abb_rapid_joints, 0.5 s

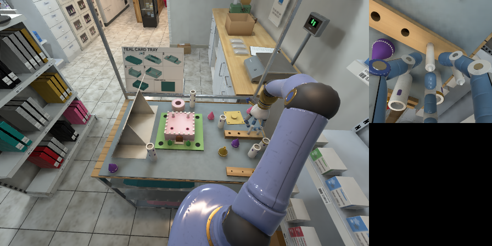R joints 32 41 13 85 -11 55 75, 548 -210 118, 0 0 -100, -1 -100 0, 27, tips 0 -22 147, 18 10 147, -18 10 147. Torso joints 588. Base. Camera 17 153 758, 64 2 -77, 3 -100 0
MoveAbsJ [31.9,41.4,13.1,85.0,-10.9,54.8,74.9], vmax, fine, tool0;
g_MoveTo 26.7;
Set_thumb [0.0,-21.8,146.8];
Set_index [18.5,10.4,146.9];
Set_middle [-18.3,10.4,146.9];
Set_torso [587.8];
Set_base [0.0,0.0,0.0];

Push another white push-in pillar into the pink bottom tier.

MoveAbsJ [31.8,42.1,12.9,85.4,-11.0,53.6,75.0], vmax, fine, tool0;
g_MoveTo 19.9;
Set_thumb [0.0,-17.3,146.8];
Set_index [14.4,7.9,147.0];
Set_middle [-14.3,7.9,146.9];
